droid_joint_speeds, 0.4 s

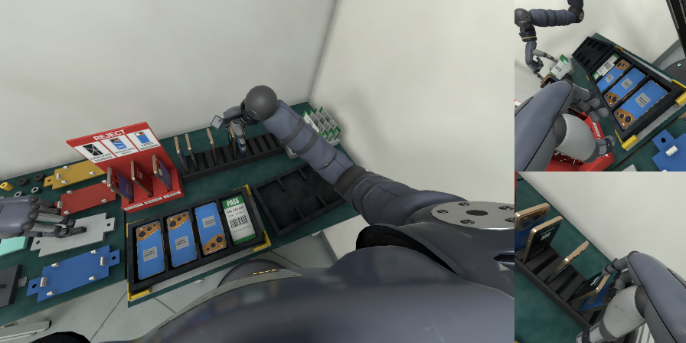R joints 36 20 -36 111 26 -90 30, 540 -75 201, -1 6 -100, 96 28 1, 63, tips 15 -6 124, 15 100 125, 6 44 74, -10 40 66, -21 39 60. L joints 59 89 -75 97 136 -77 -102, 367 400 211, 1 -17 -99, 11 98 -17, 28, tips 15 -26 125, 23 -68 125, 6 -68 125, -10 -40 66, -21 -39 60. Torso joints 778. Base. Camera 115 -20 674, 50 -15 -85, -29 -96 0

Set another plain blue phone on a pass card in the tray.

[0.17, -0.09, 0.10, -0.47, -0.19, 0.05, 0.16, 0.35, 0.000, 0.000, 0.000, 0.000, 0.000, 0.000, 0.000, 0.000, 0.000, 0.000, 0.000, 0.000, 0.000, 0.000, 0.000, 0.00, 0.00, 0.00, 0.01, 0.00, 0.00, 0.00, 0.71, 0.000, 0.000, 0.000, 0.000, 0.000, 0.000, 0.000, 0.000, 0.000, 0.000, 0.000, 0.000, 0.000, 0.000, 0.000, 0.000, 0.000, 0.000, 0.000]
